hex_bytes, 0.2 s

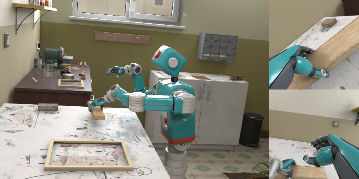R -96 309 1728, -39 52 -76, -89 -43 17, 31, tips 10 10 82, 14 51 83, 3 52 83, -8 52 80, -19 53 73. L -166 488 1635, -22 93 30, 96 15 22, 52, tips 11 2 83, 13 -60 83, 2 -59 83, -8 -59 80, -18 -69 67. Camera 551, 2 21 98, 100 -9 0

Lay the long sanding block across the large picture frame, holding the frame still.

8008008008008008008078008008008008008008008008008008008008008008007EF7EC7B78008008006AB800800800800800800800800800800800800800800800
